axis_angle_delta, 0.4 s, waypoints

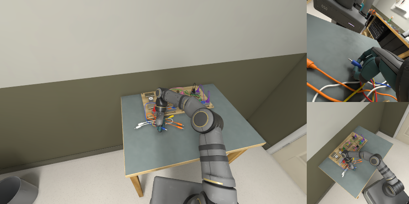R 432 178 7, -6 -20 -98, -96 29 0, 2, tips 15 28 90, 16 47 91, 5 37 55. Base. Camera 20 171 654, 69 10 -71, 15 -99 0

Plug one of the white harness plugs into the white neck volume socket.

position: 0.0 -0.1 0.8; rotation: -0.28 -0.08 -0.96 0.1; gripper: 0.0; thumb: 0.1 0.4 -0.2; index: 0.1 -0.4 -0.2; middle: 0.0 0.0 -0.2
base: 0.0 0.0 0.0
